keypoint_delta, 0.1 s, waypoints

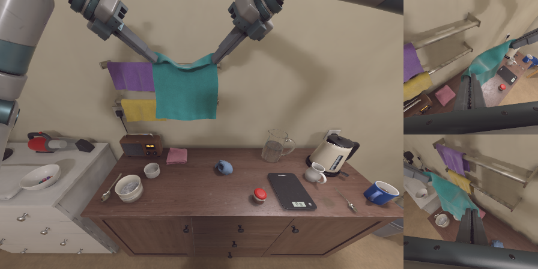R 51 52 527, -58 68 45, 76 27 59, 3. L -168 51 527, 58 68 45, 77 -28 -58, 3. Base. Head 0 35. Camera 803, 0 58 82, 100 0 0

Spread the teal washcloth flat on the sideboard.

R500539506497496503504497509 L500535513504503491497507495 B500500500 E499500
